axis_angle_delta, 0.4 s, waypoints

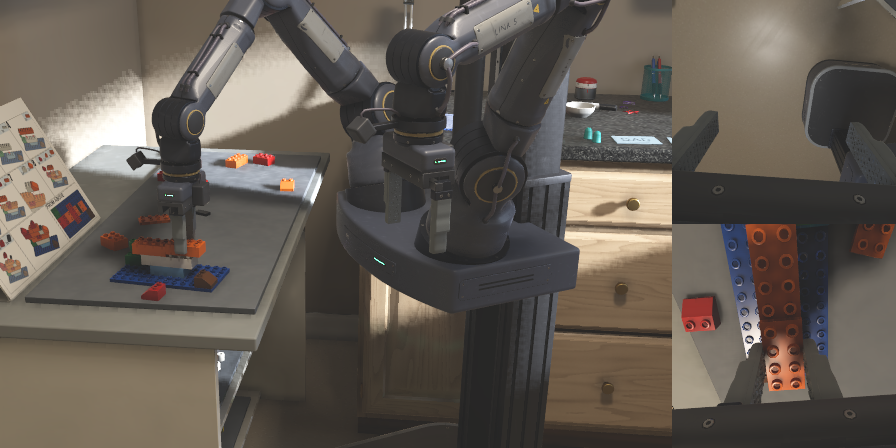R 495 -78 81, 0 0 -100, -60 -80 0, 30. L 301 391 241, 0 0 -100, 0 -100 0, 110. Base. Camera 833 1307 632, -39 -85 -34, -91 41 1

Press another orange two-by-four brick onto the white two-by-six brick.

right position: -0.1 0.0 -0.8; rotation: -0.01 0.97 0.23 0.5; gripper: 0.0
left position: 0.0 0.0 0.0
base: 0.0 0.0 0.0
